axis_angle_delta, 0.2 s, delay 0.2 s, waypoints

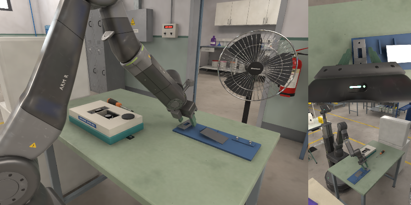R 656 -64 32, 57 1 -82, 2 -100 0, 54. Base. Camera 20 -451 371, 70 63 -33, 67 -74 1

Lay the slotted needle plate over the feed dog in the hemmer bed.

position: 0.0 0.0 0.0; rotation: -0.71 -0.62 0.33 0.2; gripper: 5.1
base: -0.1 0.0 0.0
